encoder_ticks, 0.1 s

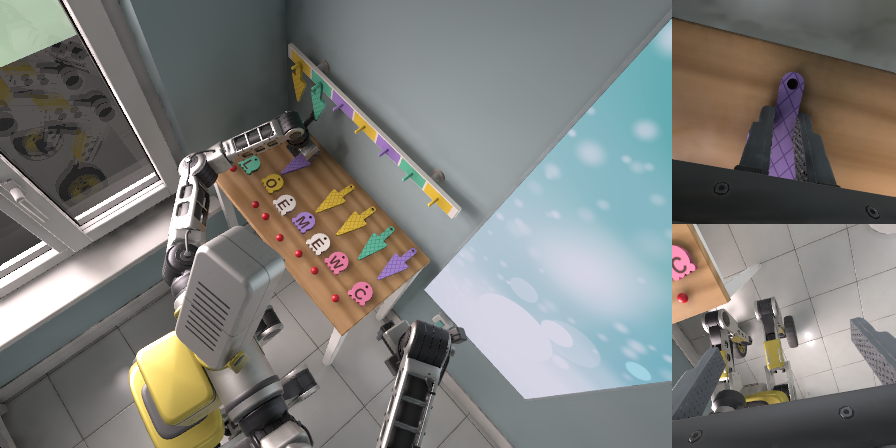R joints -11 141 47 94 144 -105 39, 330 -233 286, 0 0 -100, 0 -100 0, 110. L joints 68 62 -49 82 70 -92 20, 532 436 15, 31 4 -95, 13 -99 0, 18. Torso joints 158. Base. Camera 98 -226 1178, 29 32 -90, 84 -54 8
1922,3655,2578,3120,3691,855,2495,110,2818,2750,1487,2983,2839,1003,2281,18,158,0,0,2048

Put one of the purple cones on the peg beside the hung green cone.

1923,3654,2578,3121,3691,855,2495,110,2818,2768,1499,3013,2846,1003,2292,0,158,0,0,2048
